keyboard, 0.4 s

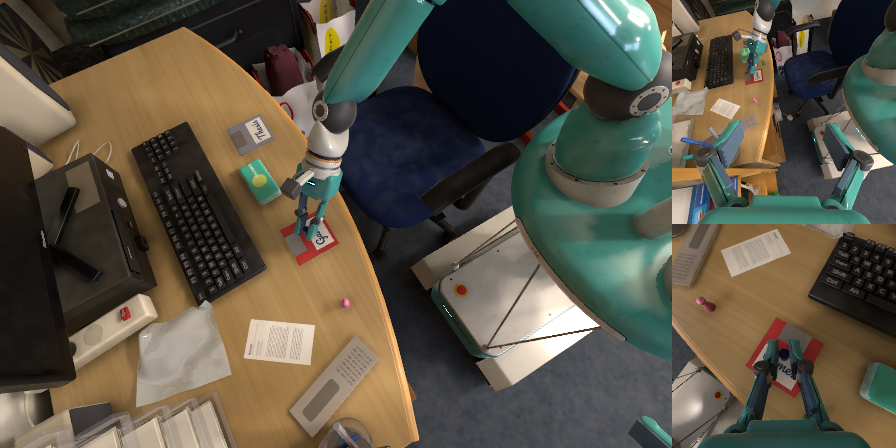R -99 596 236, -29 77 -57, -88 1 47, 13. L 197 354 -70, -31 58 76, 95 13 29, 96. Camera 642, -6 92 38, 100 7 0

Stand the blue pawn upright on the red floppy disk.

R> f1 e1 x13
